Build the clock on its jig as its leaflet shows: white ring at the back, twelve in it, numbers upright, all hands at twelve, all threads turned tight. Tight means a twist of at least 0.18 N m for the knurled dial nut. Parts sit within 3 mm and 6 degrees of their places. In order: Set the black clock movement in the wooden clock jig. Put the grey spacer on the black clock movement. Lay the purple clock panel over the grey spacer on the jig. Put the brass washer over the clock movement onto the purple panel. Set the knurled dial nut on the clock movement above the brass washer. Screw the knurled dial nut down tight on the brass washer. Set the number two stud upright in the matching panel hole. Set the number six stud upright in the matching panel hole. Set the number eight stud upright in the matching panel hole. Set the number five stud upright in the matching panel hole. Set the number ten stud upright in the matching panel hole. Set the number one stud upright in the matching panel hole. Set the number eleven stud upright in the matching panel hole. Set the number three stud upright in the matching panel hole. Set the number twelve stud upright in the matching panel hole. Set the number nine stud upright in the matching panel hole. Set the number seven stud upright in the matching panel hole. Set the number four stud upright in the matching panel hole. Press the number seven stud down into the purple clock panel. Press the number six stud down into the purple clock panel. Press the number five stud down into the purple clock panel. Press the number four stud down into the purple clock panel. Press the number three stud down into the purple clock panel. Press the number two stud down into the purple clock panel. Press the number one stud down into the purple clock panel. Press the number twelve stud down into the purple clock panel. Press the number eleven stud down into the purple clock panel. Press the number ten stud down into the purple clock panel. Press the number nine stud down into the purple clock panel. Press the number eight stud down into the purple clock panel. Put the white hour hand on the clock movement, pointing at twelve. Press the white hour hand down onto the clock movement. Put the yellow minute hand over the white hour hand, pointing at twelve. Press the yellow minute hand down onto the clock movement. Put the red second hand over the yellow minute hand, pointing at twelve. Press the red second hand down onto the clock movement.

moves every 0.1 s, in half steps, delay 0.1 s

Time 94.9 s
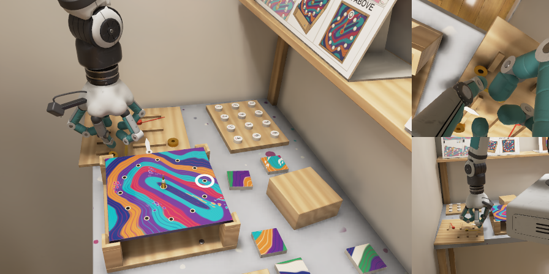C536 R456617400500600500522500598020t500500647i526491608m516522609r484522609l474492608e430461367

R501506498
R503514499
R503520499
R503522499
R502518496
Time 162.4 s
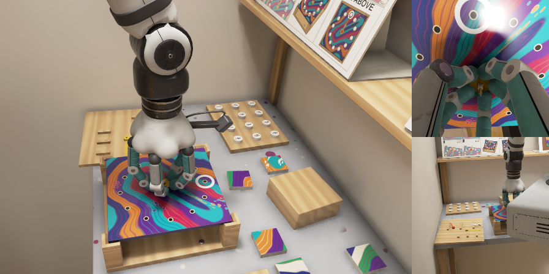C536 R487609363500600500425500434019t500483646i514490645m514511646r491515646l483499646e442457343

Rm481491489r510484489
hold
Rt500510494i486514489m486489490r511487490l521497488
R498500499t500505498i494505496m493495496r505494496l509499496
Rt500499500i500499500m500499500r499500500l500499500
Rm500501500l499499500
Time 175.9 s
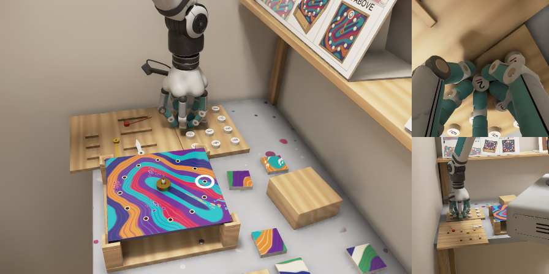C536 R493622431500600500597500526023t500477648i516494648m511515646r490513647l485495647e446485379

R501498498
R501486498t500502499
R501472498
R500462496
R500446482
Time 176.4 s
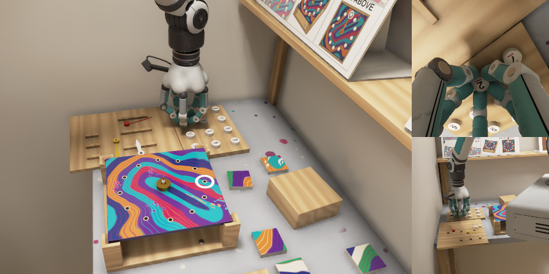C536 R493619431500600500597500525017t500482645i515494647m510513645r490513646l485495646e445484378

R503432461
R505446427
R507472395498498499500
R510490381497496501500
R510494381
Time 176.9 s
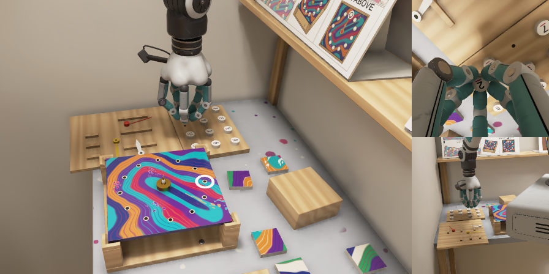C536 R495607413501600500596499526017t500482645i515494647m510513645r490513646l485495646e443471368

R510496381500498500500
R508494380500498500500
R508494380500496500500
R508494380
R508494380498498499500
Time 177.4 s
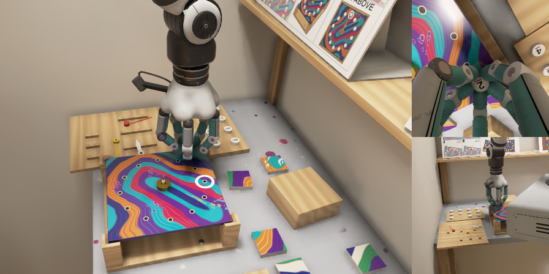C536 R497606381500600501596500529017t500482645i515494647m510513645r490513646l485495646e444462352

R507494382498498499500
R508496393498496499500
R507498406
R505504434
R501508461
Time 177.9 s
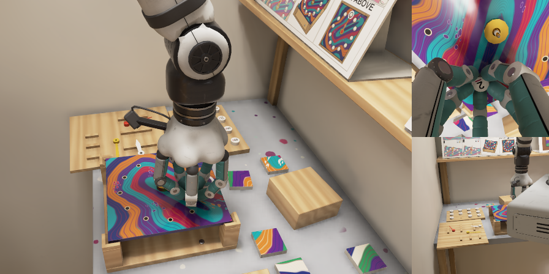C536 R500605353500600501595499531017t500482645i515494647m510513645r490513646l485495646e445458337

R500508482
hold
hold
hold
R497502501497486501500
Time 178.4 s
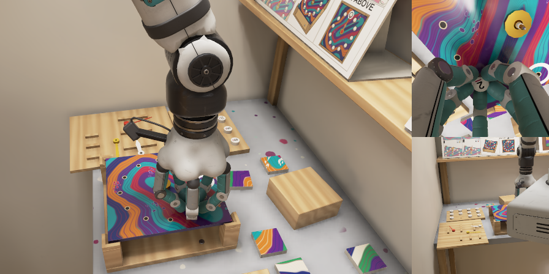C536 R500607349500600500595500531017t500482645i515494647m510513645r490513646l485495646e446458335

R496506500496476500500
R497510501496482500500
R498510499497492501500
hold
hold
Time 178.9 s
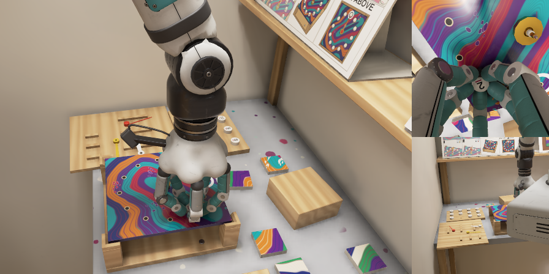C536 R500609349500600497590501543017t500482645i515495646m510513645r490513646l485495646e448460336

R498500499
Rt500499500i498501498m500499499r502498498l502501498
Rt500495501i504499500m503503501r498503500l496499500
Rt500493501i507498500m504506501r496506500l493497500
Rt500495501i508498501m504506501r496506501l492497501
Ri508498501m504505501l495498501
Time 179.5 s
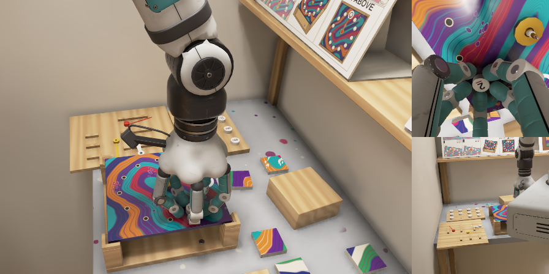C536 R500609349500600497590501543026t500477646i519494646m512517646r488517646l480494646e448460336

Rm503504501
Ri505499501m502503501
R498496499r499502500
R498484504
R502472514i500500501m500500501r500501500
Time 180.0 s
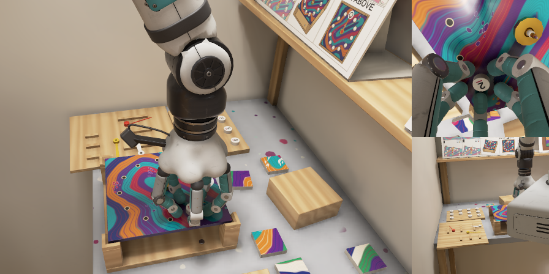C536 R500608349500600497590501543034t500476646i526492647m515521647r486520647l477492647e448460336

R510470549503496499500i498500500m499499500
R517478585503494499500r500499500
R521494611500494500500i498500499
R523504621502494501500
R522510623502492501500
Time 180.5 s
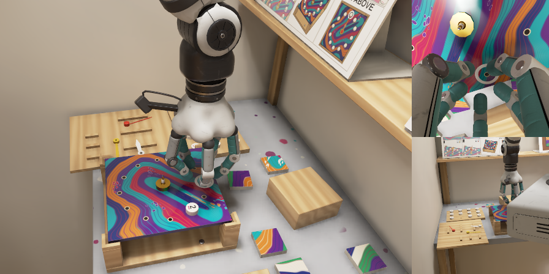C536 R504604369500600498589501546033t500476646i524492647m515520647r486520646l477492647e446460343

R522510623503492499500
R524510622503494499500
R523512619503494499500
R519528604503494499500
R515546585503494499500
